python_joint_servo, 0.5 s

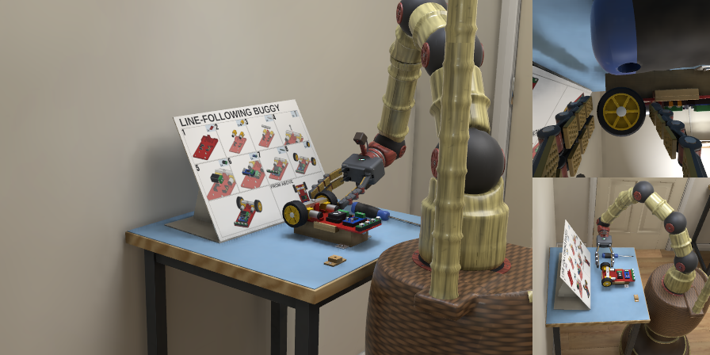R joints 45 33 27 91 42 91 20, 441 -149 61, 1 94 -33, -100 2 1, 71. Torso joints 126. Camera -536 1262 534, 62 -75 -24, -77 -64 1
arm.servo_j([0.791, 0.583, 0.469, 1.586, 0.738, 1.594, 0.354])
arm.gripper.move(0.071)
torso.move(0.126)

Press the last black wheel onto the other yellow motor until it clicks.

arm.servo_j([0.818, 0.557, 0.438, 1.565, 0.701, 1.606, 0.387])
